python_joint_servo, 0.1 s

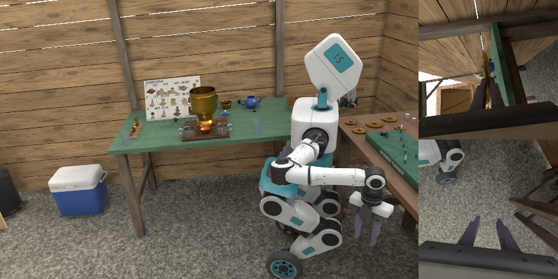R joints 73 114 -67 111 -81 95 -62, 244 -557 738, 0 0 -100, 87 -49 0, 46. L joints -40 135 -44 97 -68 94 65, 6 645 806, -99 16 -5, 5 -1 -100, 11. Torso joints 105. Base. Camera 62 -1529 1619, -33 83 -45, 94 32 -10
right.servo_j([1.279, 1.995, -1.166, 1.944, -1.413, 1.656, -1.081])
right.gripper.move(0.046)
left.servo_j([-0.701, 2.362, -0.764, 1.699, -1.180, 1.639, 1.132])
left.gripper.move(0.011)
torso.move(0.105)
base.move(0.000, 0.000, 0.000)

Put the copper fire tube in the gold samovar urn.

right.servo_j([1.279, 1.995, -1.169, 1.943, -1.413, 1.654, -1.082])
left.servo_j([-0.713, 2.330, -0.817, 1.821, -1.205, 1.584, 1.257])
left.gripper.move(0.000)
